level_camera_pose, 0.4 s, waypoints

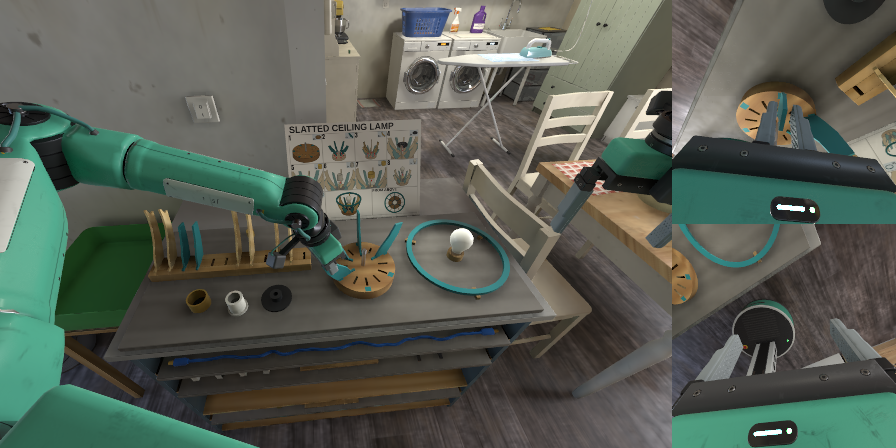R 378 266 279, 0 100 0, 97 0 -24, 110. L -15 489 398, 21 97 15, -57 0 82, 17. Base. Head 14 42. Camera 604, 0 67 74, 100 0 0
R595566320500600500597500476110 L496622349521597515443500582017 B500500500 E500500

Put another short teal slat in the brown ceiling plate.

L495611350522597514446500584017
